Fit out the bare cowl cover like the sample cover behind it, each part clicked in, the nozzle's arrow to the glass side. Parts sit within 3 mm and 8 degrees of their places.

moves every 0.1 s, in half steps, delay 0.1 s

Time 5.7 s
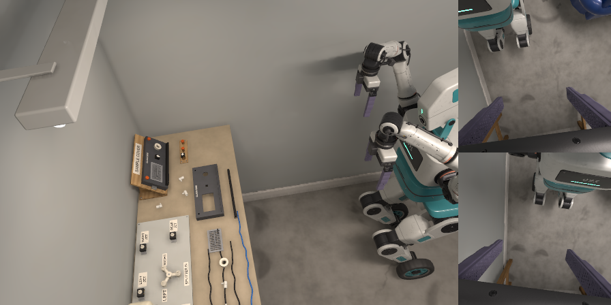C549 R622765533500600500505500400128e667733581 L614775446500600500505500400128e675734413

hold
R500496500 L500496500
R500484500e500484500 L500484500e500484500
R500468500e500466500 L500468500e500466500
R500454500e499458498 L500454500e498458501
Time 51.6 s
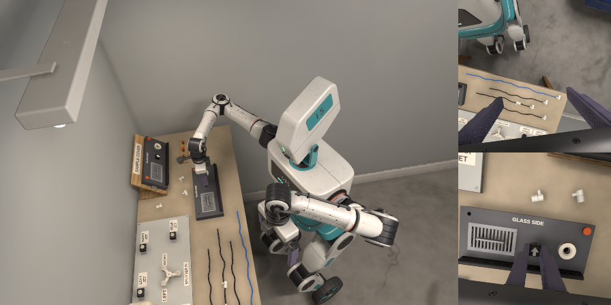C549 R439833491499600500486500599020e464772562 L515750366500600500551500414128e582717359

R500518500
R500524500
R500526500
R500532500
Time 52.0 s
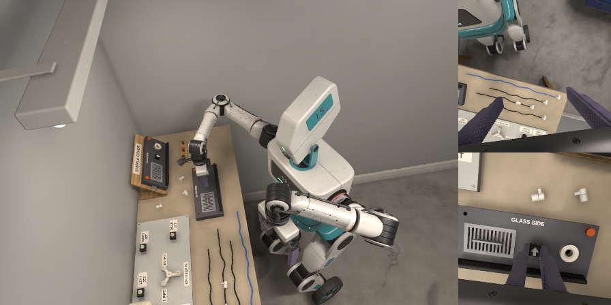C549 R439837491499600500486500599020e464773563 L515750366500600500551500414128e582717359

R500534500
R500542500
R500536500
hold
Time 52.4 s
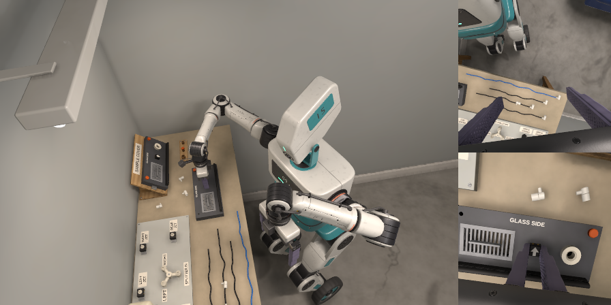C549 R439839491499600500486500599020e464774563 L516750366500600500551500414128e582717359

hold
R501518502
R500504500500500497512
R500500500
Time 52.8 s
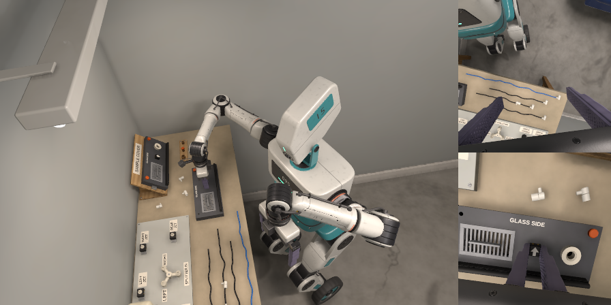C549 R439839491499600500486500599020e464774563 L515751366500600500551500414128e582717359

hold
hold
hold
hold
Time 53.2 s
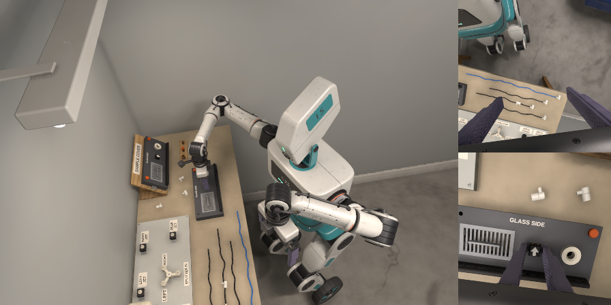C549 R439839491499600500486500599032e464774563 L515750366500600500551500414128e582717359

R500496500
R501474502
R496454508e505486504
R480456537e518496519
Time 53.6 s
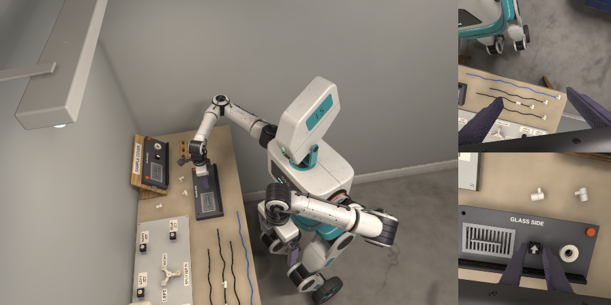C549 R439834492500600500486500599032e465772563 L515750366500600500551500414128e582717359

R465468567e533508533
R454486587
R449496594
R449500596
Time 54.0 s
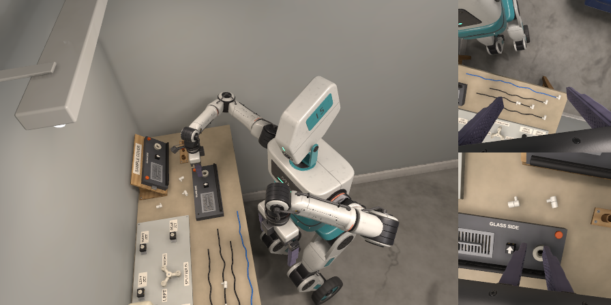C549 R430829510500600499486501599032e473776570 L515750366500600500551500414128e582716359

R448500595
R448502595501502502500
R448502595501502502500
R450500595
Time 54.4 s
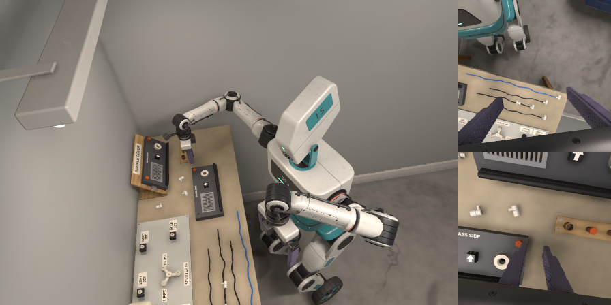C549 R419829528500600499487501599032e477778573 L515750366500600500551500414128e582716359

R450502595
R448504592
R451508585
R464518563
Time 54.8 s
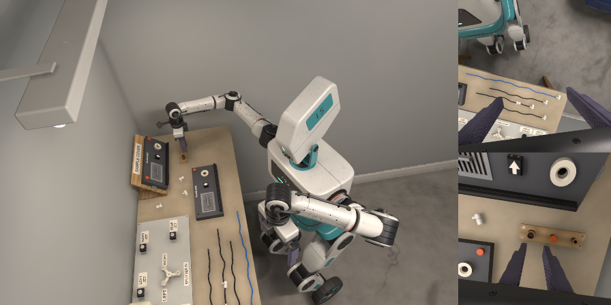C549 R408830549500600499487501599032e478778574 L515750366500600500551500414128e582716359

R478524538
R489516515
R495506504
hold
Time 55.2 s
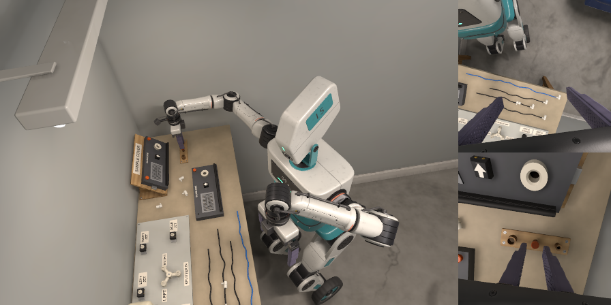C549 R404834556500600499487501599032e477778573 L515750366500600500551500414128e582716359

hold
R499512498
R497522500
R498524501
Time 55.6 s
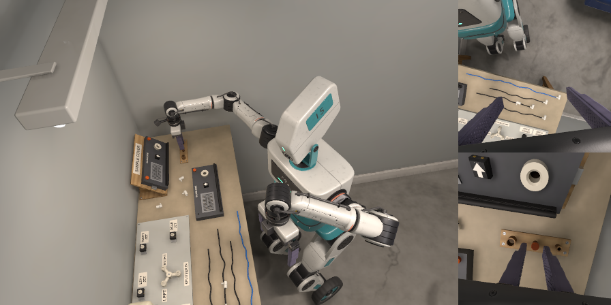C549 R404836556500600500487500599032e477778573 L515750366500600500551500414128e582716359

R498522501
R497516500
R500510500
R500506500
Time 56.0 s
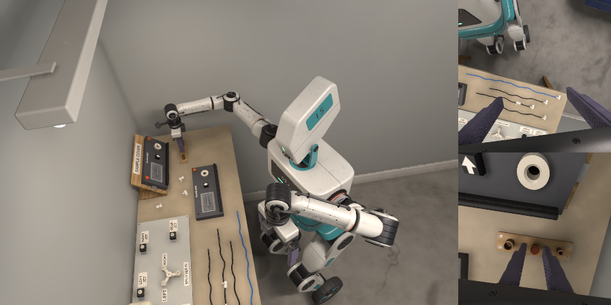C549 R403840556500600500487500599032e477778573 L515750366500600500551500414128e582716359

hold
hold
R500500500500500500467
hold
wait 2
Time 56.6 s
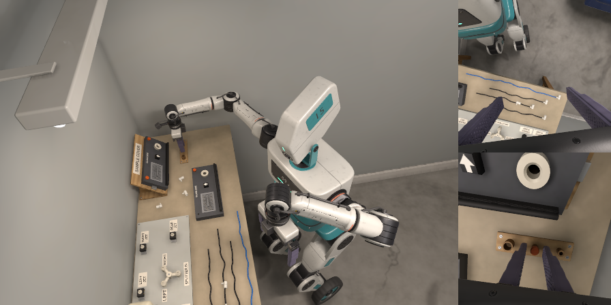C549 R403840556500600500487500599032e477778573 L515750366500600500551500414128e582716359

hold
hold
R500496500
R500476500
R500454497
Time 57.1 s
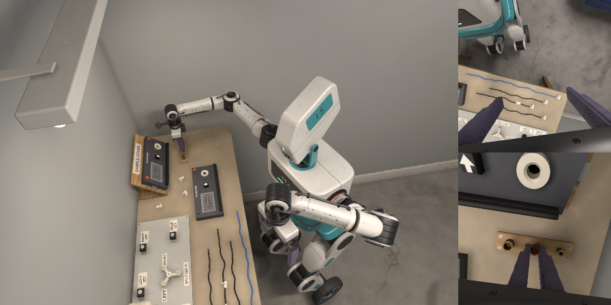C549 R403840556500600500487500599016e477778573 L515750366500600500551500414128e582716359

R506436478
R513432456
R518456430
R524482411
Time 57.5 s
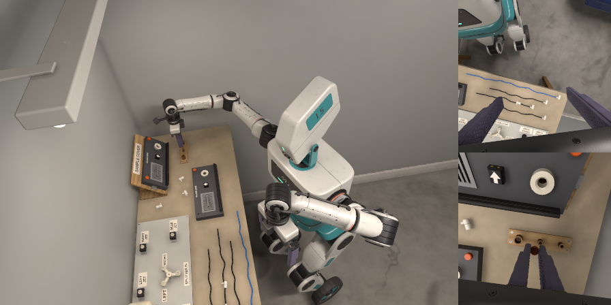C549 R405826550499600500487500599016e475777572 L515750366500600500551500414128e582716359

R526496402
R526500400
R527502401e480484482 Le500500500
R527500401
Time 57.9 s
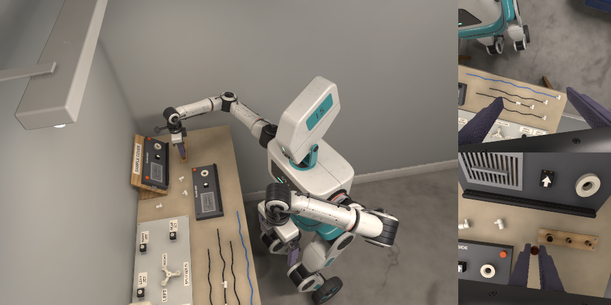C549 R411825528499600501487499599016e471775569 L515750366500600500551500414128e582716359

R526498400
R527502401
R527500401
R526500400
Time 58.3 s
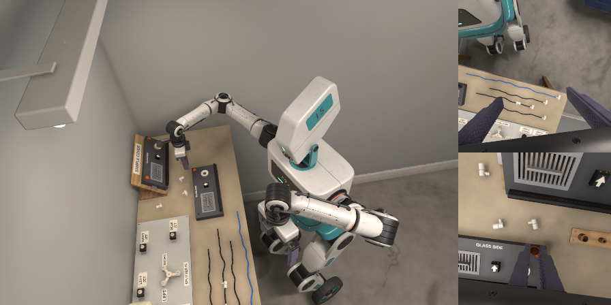C549 R417825509499600501487499599016e466772564 L515750366500600500551500414128e582716359

R526500400e463476453
R527500401e463474445
R527498401e463476438
R526500402
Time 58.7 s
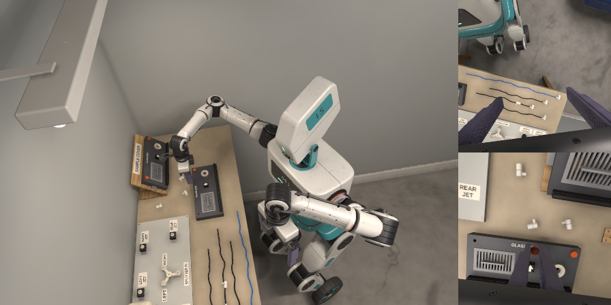C549 R423825487500600500487500599016e457767553 L515750366500600500551500414128e582717359

R525500401
R526502402
R525512408
R522524418
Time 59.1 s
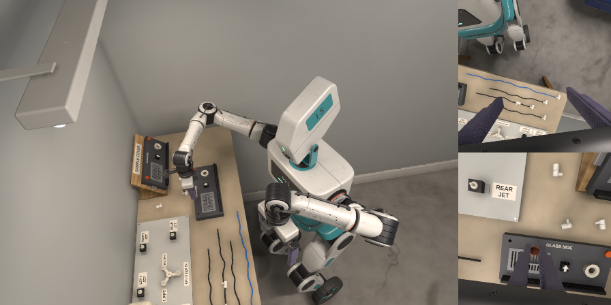C549 R430825462500600500487500599016e448763533 L515750366500600500551500414128e582717359

R513534446
R505538476
R501524492
hold
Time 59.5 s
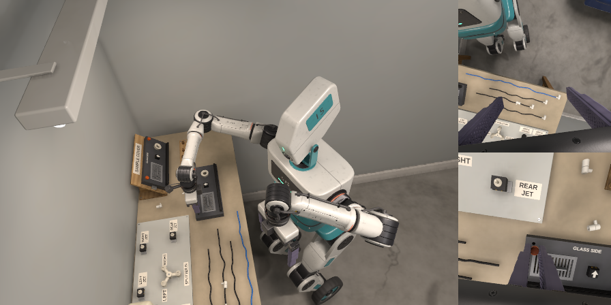C549 R432832452500600500487500599016e446764526 L515750366500600500551500414128e582717359

hold
hold
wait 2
R497506500
R496512501
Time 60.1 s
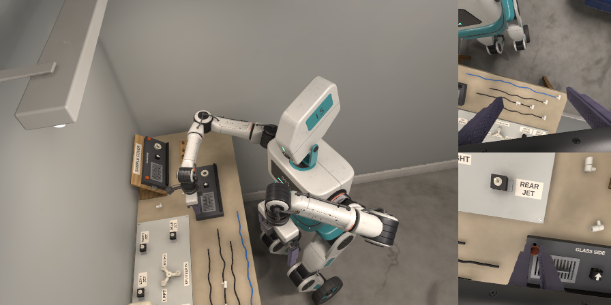C549 R432833452500600500487500599016e446765526 L515750366500600500551500414128e582717359

R497516500
R498516501
R500518500e500500500
R500520500
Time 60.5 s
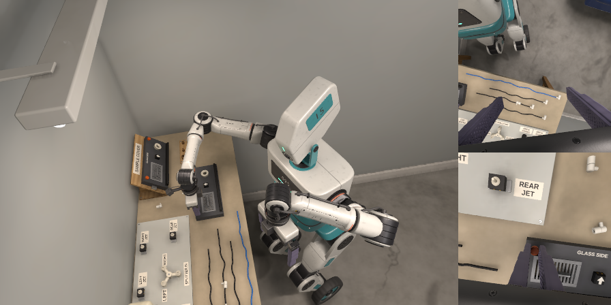C549 R432836452500600500487500599016e446766526 L515750366500600500551500414128e582717359

R500522500
R501524502
R500526500
R500534500
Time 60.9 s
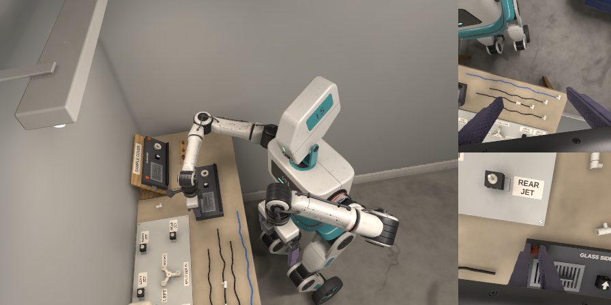C549 R432839452499600499487500599016e446767526 L515750366500600500551500414128e582717359

R500534500
hold
hold
R500518500
R500502500500500497512
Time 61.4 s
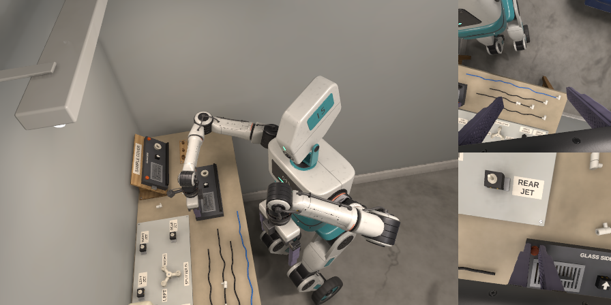C549 R432839452499600500487500599016e446767526 L516750366500600500551500414128e582717359

R500500500
hold
hold
hold
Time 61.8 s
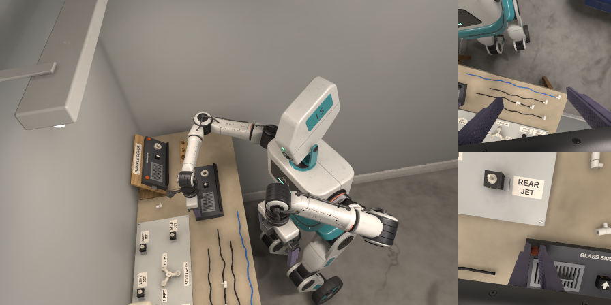C549 R432839452500600500487500599018e446767526 L515750366500600500551500414128e582717359

R500498500
R500496500
R500478500
R500458500
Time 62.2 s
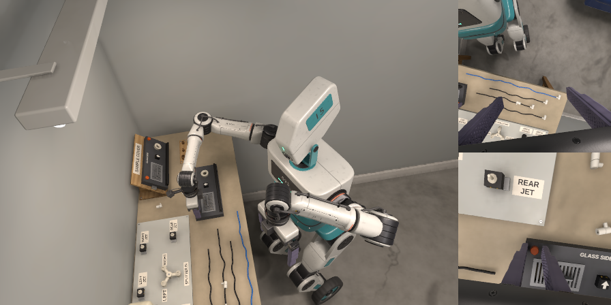C549 R432839452500600500487500599028e446767526 L515750366500600500551500414128e582717359

R505436504
R513422508500500500540
R526418516500500500540
R538422525500500500540e516464525
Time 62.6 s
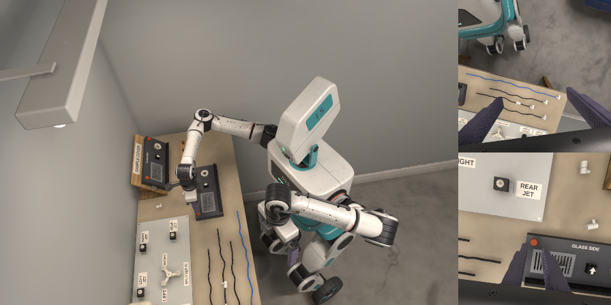C549 R433826453500600500487500599028e447762527 L515750366500600500551500414128e582717359

R547432530500500500531
R551444532
R542460527
R527472517
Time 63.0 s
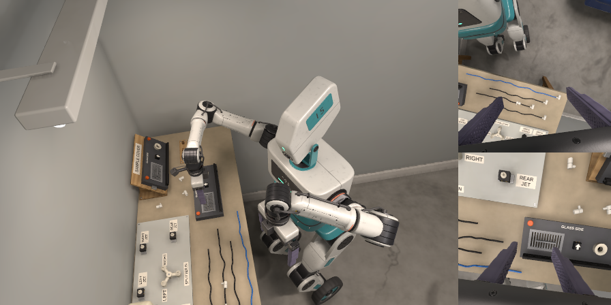C549 R443810459499600499487501599070e450756534 L515750366500600500551500414128e582716359

R514488509
hold
R500500500
hold
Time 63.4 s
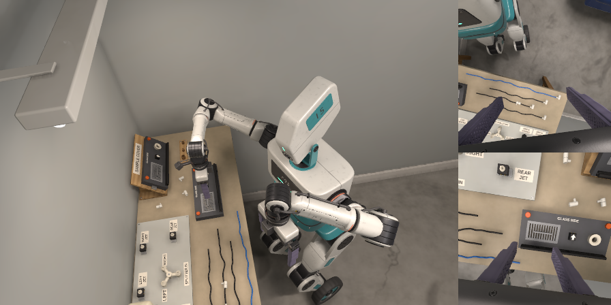C549 R446807462500600499487501599070e452755536 L515750366500600500551500414128e582716359

hold
hold
hold
hold
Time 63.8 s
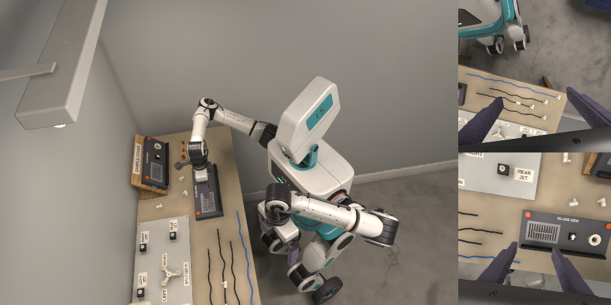C549 R446807462500600499487500599070e452754536 L515750366500600500551500414128e582716359

hold
hold
hold
hold
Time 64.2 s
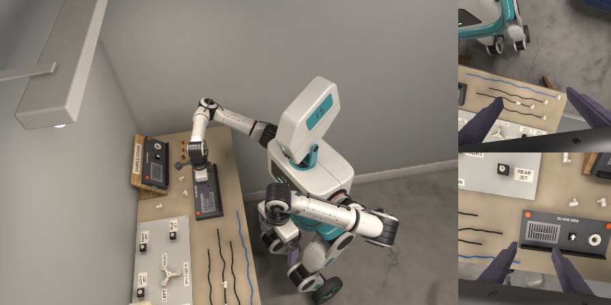C549 R446807462500600499487500599070e451755536 L515750366500600500551500414128e582716359

done
